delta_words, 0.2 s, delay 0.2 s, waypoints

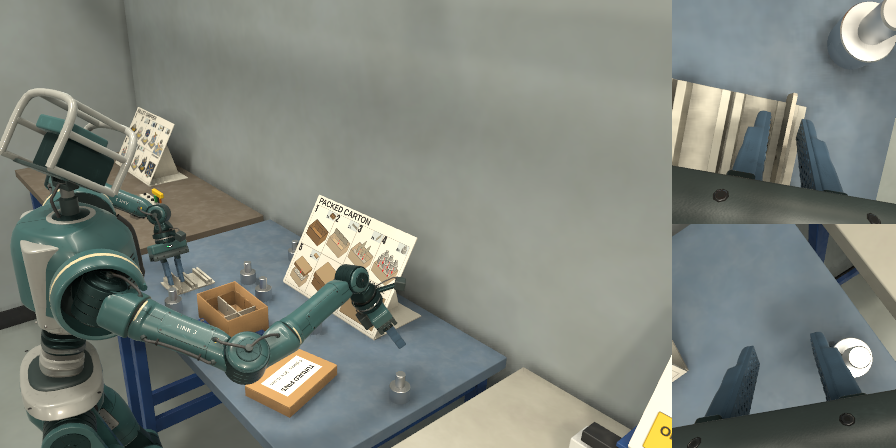R 149 833 1237, 52 84 17, 30 0 -95, 46. L -484 916 1657, 23 93 -29, -79 0 -61, 24. Base. Camera 958, 0 40 92, 100 -1 0

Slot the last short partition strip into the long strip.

R right 0 L right 0 ccw 1 close 24 B500500500
